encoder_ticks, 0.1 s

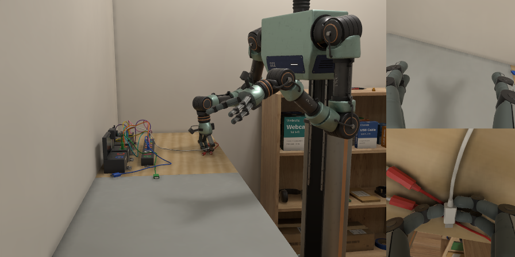R joints -22 35 115 34 -95 104, 280 -363 800, -12 0 -99, -1 -100 0, 12, tips 0 -16 129, 12 13 130, -12 12 130. L joints -9 -1 137 0 -62 89, 532 235 1071, 91 0 -41, 0 -100 0, 126, tips 0 75 145, 12 -74 147, -12 -74 147. Torso joints 772. Base. Camera 1088 1255 1228, -41 -90 -17, -91 41 -1
1796,2447,3352,2430,964,3234,12,0,-16,129,12,13,130,-12,12,130,1944,2037,3601,2045,1346,3065,126,0,75,145,12,-74,147,-12,-74,147,772,0,0,2048

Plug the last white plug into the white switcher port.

1796,2449,3355,2434,962,3237,0,0,-13,127,12,10,129,-12,10,129,1944,2037,3601,2045,1346,3065,126,0,75,145,12,-74,147,-12,-74,147,772,0,0,2048
